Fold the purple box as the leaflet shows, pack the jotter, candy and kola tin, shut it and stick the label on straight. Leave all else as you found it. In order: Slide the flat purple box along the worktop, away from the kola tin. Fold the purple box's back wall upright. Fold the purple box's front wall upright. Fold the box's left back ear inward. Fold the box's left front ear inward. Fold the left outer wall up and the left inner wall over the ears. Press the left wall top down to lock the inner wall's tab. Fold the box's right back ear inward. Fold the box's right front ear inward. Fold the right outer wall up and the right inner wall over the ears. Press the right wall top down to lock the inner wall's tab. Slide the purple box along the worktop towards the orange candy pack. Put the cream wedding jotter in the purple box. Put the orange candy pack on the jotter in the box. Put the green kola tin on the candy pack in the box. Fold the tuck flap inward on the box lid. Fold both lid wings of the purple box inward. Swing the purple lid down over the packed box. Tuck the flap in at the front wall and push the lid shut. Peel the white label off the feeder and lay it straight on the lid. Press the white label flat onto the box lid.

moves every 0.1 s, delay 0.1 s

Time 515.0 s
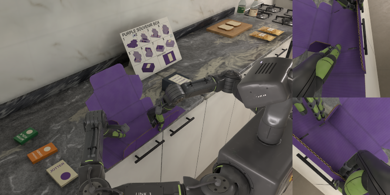C534 R512701484512599491420515558000t515535623i521549625m504548624r488545621l472549610e594656510 L461701446495598483475482405030t555396574i527356597m504346602r483355597l461377585e466657360

L474492483501507500500
L492496494
hold
hold
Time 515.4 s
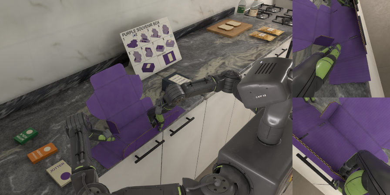C534 R512701484512599491420515558000t515535623i522549625m505548624r488545621l472549610e594656510 L452698440494599485467484407030t555396574i527356597m504346602r483355597l461377585e466657356

hold
Rm500499500
L506495489504497500500
L515487469510493498500
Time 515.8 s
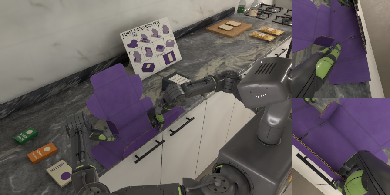C534 R512701484512599491420515558000t515535623i522549625m505548624r488545621l472549610e594656510 L452698440494599485467484407030t555396574i527356597m504346602r483355597l461377585e466657356

L522482453514490496500e512498428
L526482450514489495500e520494425
L531493457510490496500
L538508467503492498500
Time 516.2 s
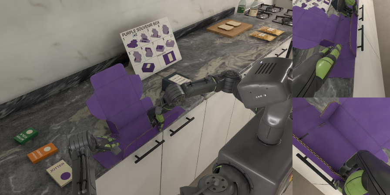C534 R512701484512599491420515558000t515535623i522549625m505548624r488545621l472549610e594656510 L461692422499600504481504402030t555396574i527356597m504346602r483355597l461377585e471656329

L542519474498493499500
L544525478496494500500
L541525490496495500500
L534521510497497500500
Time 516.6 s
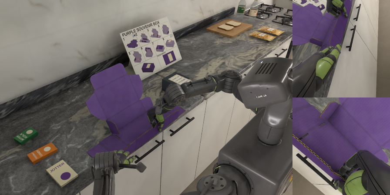C534 R512701484512599491420515558000t515535623i522549625m505548624r488545621l472549610e594656510 L476699412500600502490502401030t555396574i527356597m504346602r483355597l461377585e480654313

R503506500500500499500 L520514524497500500500
L503505528496502500500
L489497525494504500500
L480492521492506501500
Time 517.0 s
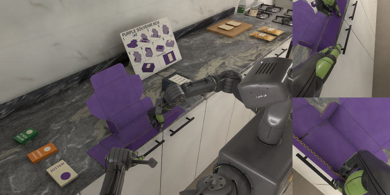C534 R512702484512599491420515558000t515535623i522549625m505548624r488545621l472549610e594656510 L484705420500600496490496401030t555396574i527356597m504346602r483355597l461377585e475658321

L477488520491507502500r499500500e486496537
L477486520489509503500
L480486521487511503500
L484486523487511503500
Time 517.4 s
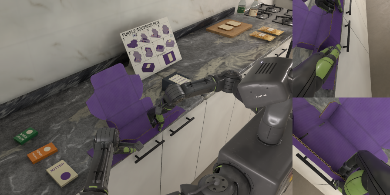C534 R512701484512599491420515558000t515535623i522549625m505548624r488545621l472549610e594656510 L474701427495598481479481404029t555396574i527356597m505348603r482355598l461377585e469658337

L490486526488510504500
L496487528490510504500
L505489528493508503500m499498498
L514492526496504502500m499498498
